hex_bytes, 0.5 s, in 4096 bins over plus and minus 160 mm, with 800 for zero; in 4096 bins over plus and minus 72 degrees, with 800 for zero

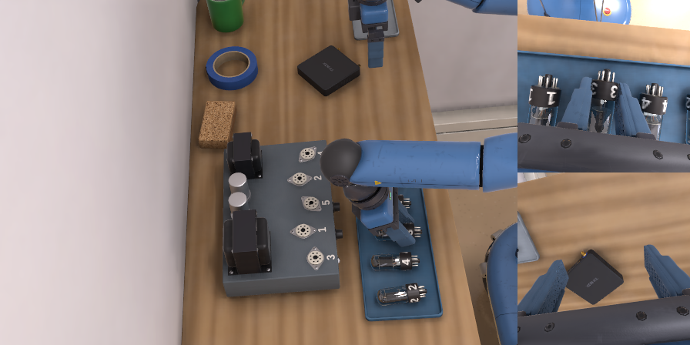R 104 1100 1177, 0 100 0, 2 0 -100, 94. L 126 1190 784, 47 88 -4, -9 1 -100, 31. Camera 1217, -9 78 62, 99 11 0

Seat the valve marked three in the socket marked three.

7FF8008008008008000009078045BF7FA5D7811C79
